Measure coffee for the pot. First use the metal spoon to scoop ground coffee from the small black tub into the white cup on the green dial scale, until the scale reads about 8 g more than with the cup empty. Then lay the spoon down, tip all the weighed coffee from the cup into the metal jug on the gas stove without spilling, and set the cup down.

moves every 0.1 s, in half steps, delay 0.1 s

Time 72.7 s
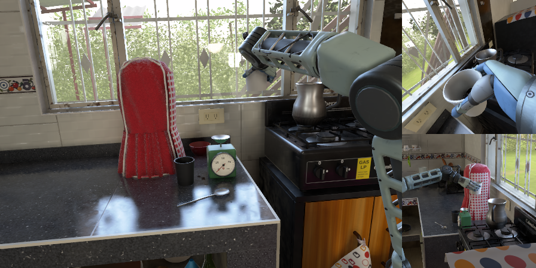C515 R552509491469550581593500536081t512491604i517590604m503579606r490580602l477580590e579515348

hold
hold
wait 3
R513494502501502501500
R525490507
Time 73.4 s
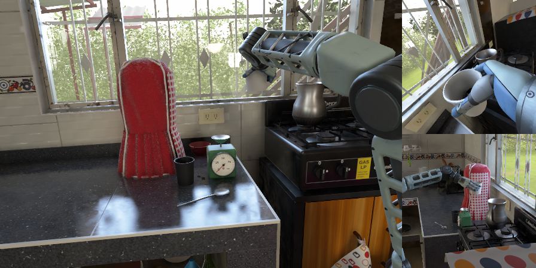C515 R552509491469550581593500536081t512491604i517590604m503579606r490580602l477580590e579515348

R543484515500504500500
R561480523497508497500
R578476527496510493500
R590476529493512490500e529488536
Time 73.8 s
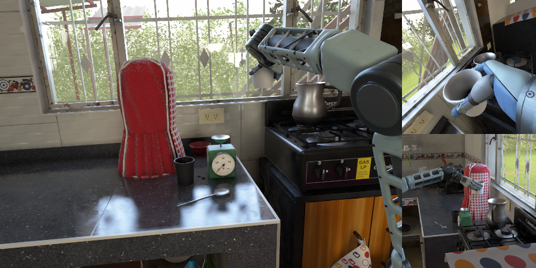C515 R562506495473551582595499532081t512491604i517590604m503579606r490580602l477580590e582513352

R596480527487512485500
R594482521483510481500
R593484516480510478500
R589486512479510476500e532492539
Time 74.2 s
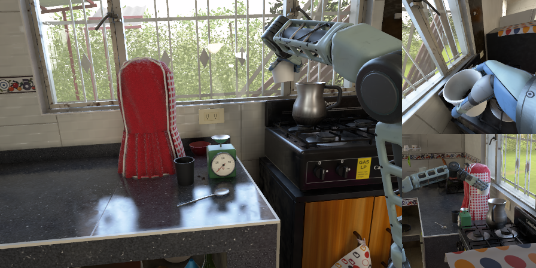C515 R583502500487562577596490524081t512491604i517590604m503579606r490580602l477580590e589511361

R589486509477510475500
R590484508477510475500
R590482508476510476500t500512503i499493502
R586480506476508476500
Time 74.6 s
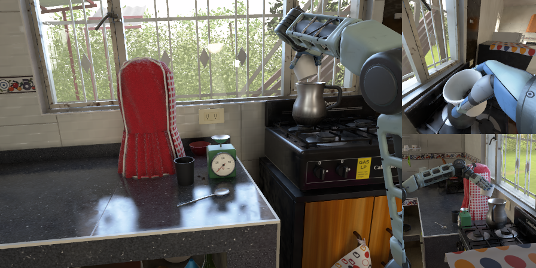C515 R603500502506575565595475520081t512491604i517590604m503579606r490580602l477580590e594510369

R576482504478508479500
R564484502482508483500
R544488501487506488500
R530492500491502492500
